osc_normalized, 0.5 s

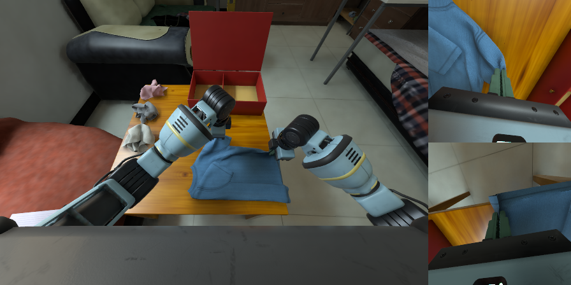R 522 -246 572, 18 0 -98, -98 1 -18, 4. L 578 -14 623, 17 -1 -99, 99 -1 17, 2. Base. Head 0 58. Camera 239 0 1105, 53 0 -85, 0 -100 0

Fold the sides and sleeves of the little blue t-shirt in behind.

[-0.063, -0.001, 0.048, -0.002, -0.212, 0.002, 0.99, -0.222, 0.009, 0.161, -0.006, -0.193, -0.001, 0.98, 0.000, 0.000, 0.000, 0.000, 0.000]
